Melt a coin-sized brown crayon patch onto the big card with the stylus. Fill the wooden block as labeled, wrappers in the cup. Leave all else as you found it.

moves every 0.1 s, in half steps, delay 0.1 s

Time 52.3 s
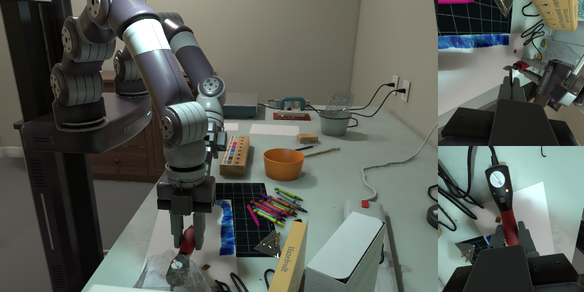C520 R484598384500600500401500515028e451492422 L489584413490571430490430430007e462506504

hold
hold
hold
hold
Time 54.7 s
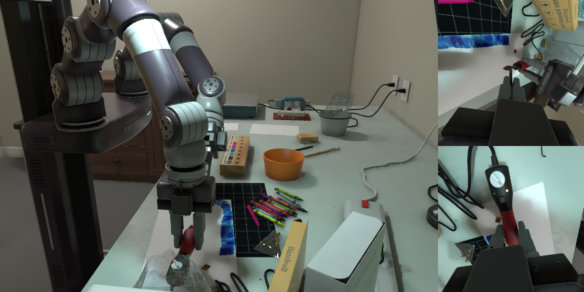C520 R484598384500600500401500515028e451492422 L489584413490571430490430430007e462506504

hold
hold
hold
hold
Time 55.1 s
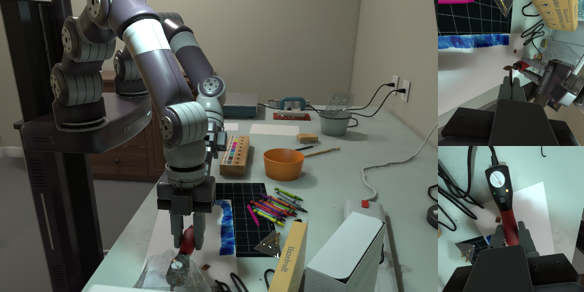C520 R484598384500600500401500515028e451492422 L489584413490571430490430430007e462506504

hold
hold
hold
hold
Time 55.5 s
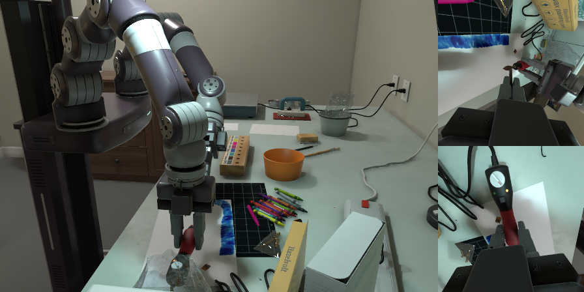C520 R484598384500600500401500515028e451492422 L489584413490571430490430430007e462506504

hold
hold
hold
hold
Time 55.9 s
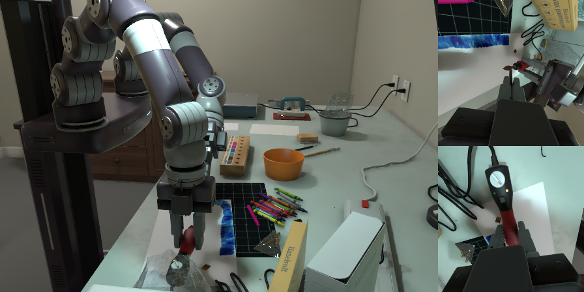C520 R484598384500600500401500515028e451492422 L489584413490571430490430430007e462506504

hold
hold
hold
hold
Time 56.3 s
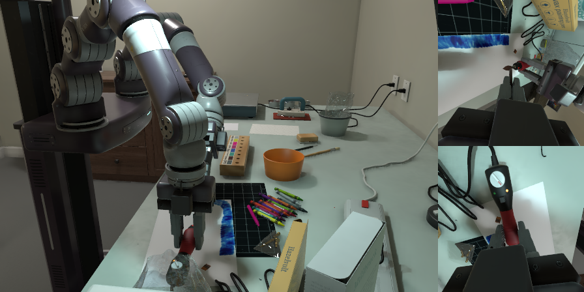C520 R484598384500600500401500515028e451492422 L489584413490571430490430430007e462506504

hold
hold
hold
hold
